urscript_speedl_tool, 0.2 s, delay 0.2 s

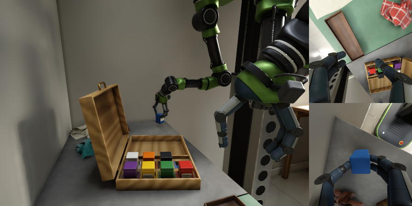R 36 322 1065, -7 100 6, 73 9 -68, 39, tips 0 -28 145, 12 28 146, -12 28 146. L 177 145 281, -9 100 2, -96 -9 26, 69, tips 0 43 145, 12 -42 146, -12 -43 146. Base. Camera 399, 0 22 98, 100 0 0

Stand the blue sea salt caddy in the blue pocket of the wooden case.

speedl(in_tool([-0.140, 0.149, -0.063, 0.03, -0.03, -0.27]), a=5) # right
rq_move(206) # right
set_thumb([0.000, 0.000, 0.000]) # right
set_index([0.000, 0.000, 0.000]) # right
set_middle([0.000, 0.000, 0.000]) # right
speedl(in_tool([0.000, 0.000, 0.000, 0.00, 0.00, 0.00]), a=5) # left
rq_move(115) # left
set_thumb([0.000, 0.000, 0.000]) # left
set_index([0.000, 0.000, 0.000]) # left
set_middle([0.000, 0.000, 0.000]) # left
set_base([0.000, 0.000, 0.00])
